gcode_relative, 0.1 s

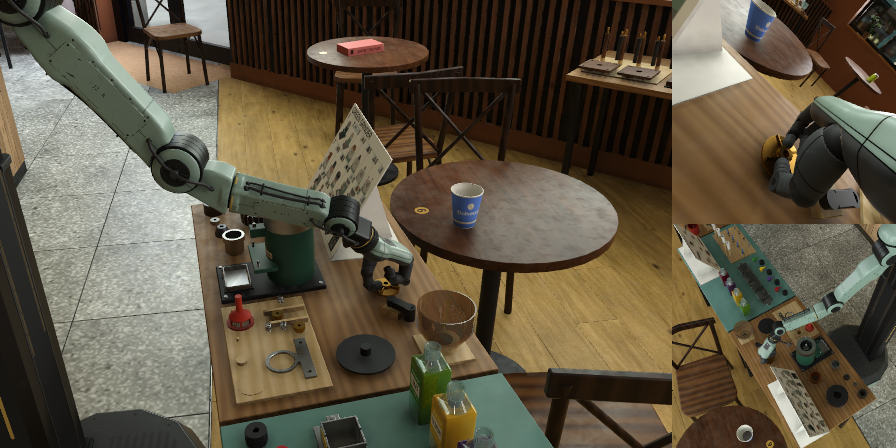R 743 -17 808, 0 0 -100, 95 31 0, 8, tips 23 36 128, 24 74 131, 8 52 82, -13 48 73. Base. Camera 482 -1254 1680, 10 87 -49, 99 -12 -1

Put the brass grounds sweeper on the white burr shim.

G91 G1 X-2.8 Y0.1 Z16.7 A-0.4 B-0.1 C-0.5 S0.0
M100 (thumb) -0.1 -1.9 0.1
M100 (index) -1.0 1.8 0.4
M100 (middle) 0.0 -0.2 -1.2
